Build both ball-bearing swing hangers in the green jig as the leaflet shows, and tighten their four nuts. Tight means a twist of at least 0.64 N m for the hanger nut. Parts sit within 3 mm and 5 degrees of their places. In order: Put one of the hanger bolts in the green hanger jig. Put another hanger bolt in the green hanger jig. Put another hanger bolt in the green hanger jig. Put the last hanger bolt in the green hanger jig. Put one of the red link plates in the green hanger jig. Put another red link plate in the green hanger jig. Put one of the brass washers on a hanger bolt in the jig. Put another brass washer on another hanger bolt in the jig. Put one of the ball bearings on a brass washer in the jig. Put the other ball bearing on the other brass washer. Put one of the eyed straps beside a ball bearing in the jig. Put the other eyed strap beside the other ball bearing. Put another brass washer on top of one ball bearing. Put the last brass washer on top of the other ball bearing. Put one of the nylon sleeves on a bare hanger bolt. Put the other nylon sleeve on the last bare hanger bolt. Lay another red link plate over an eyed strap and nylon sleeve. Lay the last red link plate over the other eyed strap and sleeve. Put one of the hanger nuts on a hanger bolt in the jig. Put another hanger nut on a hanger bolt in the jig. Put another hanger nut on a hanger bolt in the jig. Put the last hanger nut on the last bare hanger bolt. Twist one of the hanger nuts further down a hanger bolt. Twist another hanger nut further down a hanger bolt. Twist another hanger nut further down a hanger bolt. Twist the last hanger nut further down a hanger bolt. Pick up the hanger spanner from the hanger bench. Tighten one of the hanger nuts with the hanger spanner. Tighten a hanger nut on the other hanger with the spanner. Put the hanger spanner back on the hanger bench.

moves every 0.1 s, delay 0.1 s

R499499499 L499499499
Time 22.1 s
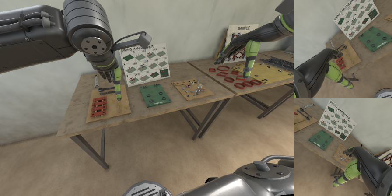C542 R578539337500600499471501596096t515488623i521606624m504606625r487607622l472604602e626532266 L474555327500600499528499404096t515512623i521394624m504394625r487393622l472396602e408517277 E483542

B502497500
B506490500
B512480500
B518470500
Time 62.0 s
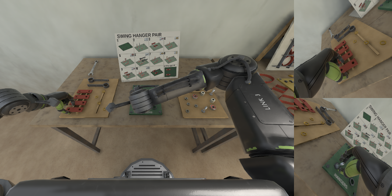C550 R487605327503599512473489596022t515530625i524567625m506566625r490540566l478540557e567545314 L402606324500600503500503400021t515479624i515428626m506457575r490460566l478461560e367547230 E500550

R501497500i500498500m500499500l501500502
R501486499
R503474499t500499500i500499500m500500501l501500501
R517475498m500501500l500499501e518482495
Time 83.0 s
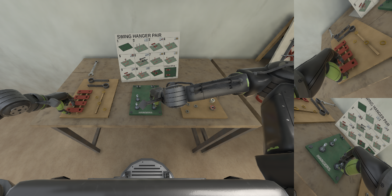C550 R511605328500600507467493594000t516538624i524554626m506552626r490542558l479541552e596545304 L402607324500600503500503400021t515479624i515428626m506457575r490460566l478461560e367547230 E500550

hold
hold
R501500499
R501501499t500505499i500498499m500498499
Rt500502500i500499500m500499500
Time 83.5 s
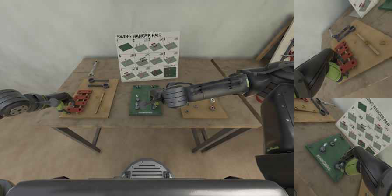C550 R511606328500600507467493594000t516538624i524554626m506552626r490542558l479541552e596545304 L402607324500600503500503400021t515479624i515428626m506457575r490460566l478461560e367547230 E500550

Rt500499500i500501500m500501500
Rt500497500i500503500m500503500
Rt500495500i500505500m500505500
Rt500490499i500511499m500513499r500500502l500499502
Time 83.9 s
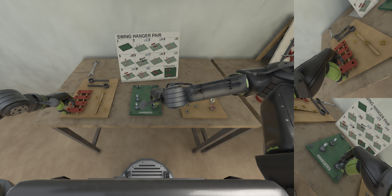C550 R511606328500600507467493594004t516536625i524556626m506554626r490542558l479541552e596545304 L402607324500600503500503400021t515479624i515428626m506457575r490460566l478461560e367547230 E500550

Rt500493500i499509500l501498503
Rt500496500i499505500m500507500r500499506l500499505
hold
Ri500499500m500499500r500499505l500500503
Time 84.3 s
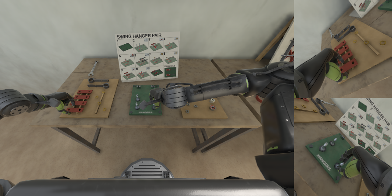C550 R511606328500600507467493594021t515529625i523565626m506565625r490541563l478539557e596545304 L402607324500600503500503400021t515479624i515428626m506457575r490460566l478461560e367547230 E500550

R501497500r500500502
R501486500r500500502l500500502
R503475500500499500500t499495500i500506500m500505500
R515475503500496500500t499490500i500510500m500510500
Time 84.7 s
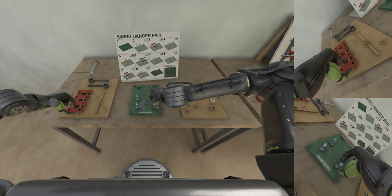C550 R511602328500600507467493594020t516529625i524565626m506565625r490541565l478539559e597542303 L402607324500600503500503400021t515479624i515428626m506457575r490460566l478461560e367547230 E500550

R530483508499492499500e535488474
R542491512499489499500t500494500l501500500
R549497514499487499500
R551500515498486499500
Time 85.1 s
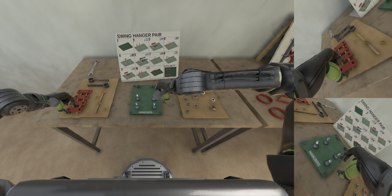C550 R528595333500600506453495588040t515519625i524574626m506574625r490541566l479539560e614540289 L402606324500600503500503400021t515479624i515428626m506457575r490460566l478461560e367547230 E500550

R551502516498485499500
R551503516499485499500
R551504515499485499500
R551506515498486499500
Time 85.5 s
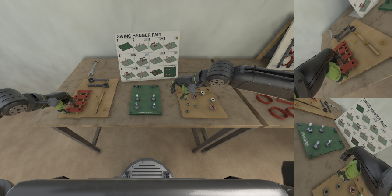C550 R549597340500600503434498576040t515519625i524574626m506574625r490541566l479539559e625544274 L402606324500600503500503400021t515479624i515428626m506457575r490460566l478461560e367547230 E500550

R550507516498486499500
R548508515499486499500e505505490
R545510513499487499500e502504496
R531513509499491499500
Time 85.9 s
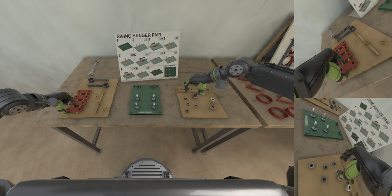C550 R570601347501600501421500561040t515519625i524574626m506574625r490541566l479539559e628547268 L402606324500600503500503400021t515479624i515428626m506457575r490460566l478461560e367547230 E500550

R516515505499495500500
R506510502
R501503500
hold
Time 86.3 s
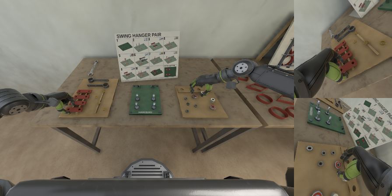C550 R574605348500600500418500558040t515519625i524574626m506574625r490541566l479539559e628548269 L402606324500600503500503400021t515479624i515428626m506457575r490460566l478461560e367547230 E500550

hold
hold
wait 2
R499499500
hold
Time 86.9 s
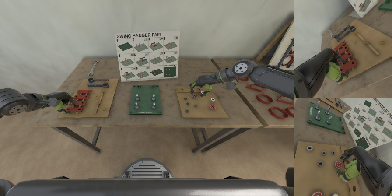C550 R574605348500600500418500558040t515519625i524574626m506574625r490541566l479539559e628548269 L402606324500600503500503400021t515479624i515428626m506457575r490460566l478461560e367547230 E500550

hold
hold
L501505501
L503511502501500499500
L502513501
